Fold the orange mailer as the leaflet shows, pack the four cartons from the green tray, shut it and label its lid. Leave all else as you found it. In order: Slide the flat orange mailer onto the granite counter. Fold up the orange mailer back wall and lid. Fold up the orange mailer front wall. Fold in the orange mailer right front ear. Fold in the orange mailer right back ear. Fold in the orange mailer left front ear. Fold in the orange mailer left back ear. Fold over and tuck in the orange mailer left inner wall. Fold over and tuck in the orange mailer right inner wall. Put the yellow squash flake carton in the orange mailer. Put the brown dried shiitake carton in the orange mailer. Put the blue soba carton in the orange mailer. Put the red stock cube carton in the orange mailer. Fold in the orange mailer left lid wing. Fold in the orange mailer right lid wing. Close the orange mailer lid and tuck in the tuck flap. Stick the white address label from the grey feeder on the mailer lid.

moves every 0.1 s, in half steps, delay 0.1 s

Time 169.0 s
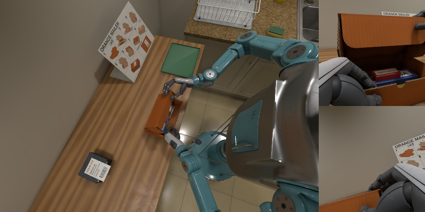C568 R499672332437534430422474557022t517533623i521565625m504574625e603656398 L504703296512571570594515468000t516457623i521445625m506446624e546674186

Rt499498501i500497500
Rt499498501m500500501
Ri500498500m500501500 L501508497t495485493i500511495m499510494
Rt499498500 L501502497t499496499i500503499m500502499
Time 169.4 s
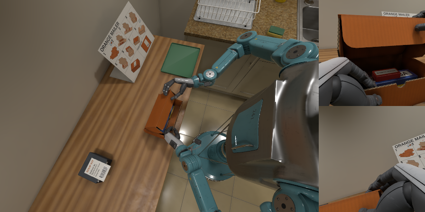C568 R499672332437534430422474557026t517529624i521565626m504574626e603656398 L504703296512571570594515468000t516457623i521445625m506446624e546674186

L501496497t500501500i500499500m500499500
R499502498 L501494497t499501500i499499500m501499500
R499502498501500502500i500499500e506510494 L503492501501500504500t499502500i500499500m500499500
Re509516490 L504480505506502517500t500502500i500498500m500498500
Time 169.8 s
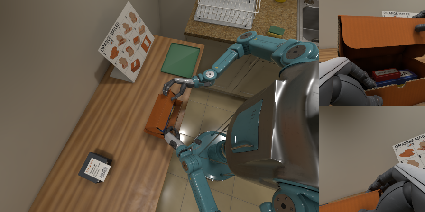C568 R499672332437534430422474557027t517528624i521565626m504575625e603656398 L504702295512571569594514468001t516459624i521443625m506444625e546673186

R502504499 L510468509512504528500t500508500i500494500m500494500
R502504499503500501500 L516462509514506535500t499508500i500493500m499494500
R503506497504500505500t498499500 L523464500512506536500t499507500i500496500
R509512495505500513500e528538476 L535472478510506528500i500499500m498498500
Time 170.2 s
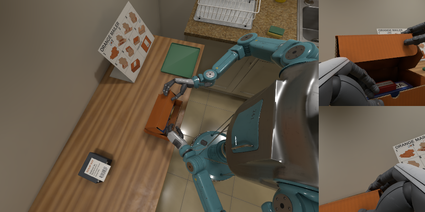C568 R500672332437534430423472557028t517528624i522566626m504575625e605658397 L506695297501567574588535467014t516467624i521437625m506438625e551676186

R516520492507500521500e548564454 L538480455507506521500t500503500i500499500m499498500
R520524491509500527500e560578435 L520486440503506516500
R520524489510500528500e568588409 L501488434501504515500
R516526492508500523500e569588388 L491492442499502511500
